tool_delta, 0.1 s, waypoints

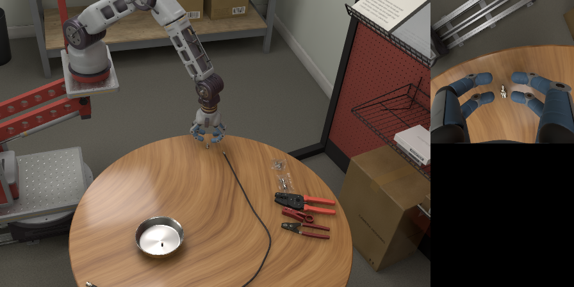R 29 1232 1430, 1 100 5, 99 0 -16, 28, tips 18 -22 130, 18 22 130, -18 22 131, -18 -22 131. Camera 1256, 3 66 75, 100 -5 0

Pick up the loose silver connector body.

R499498502501501491501t500500500i500500500m500500500r500501499
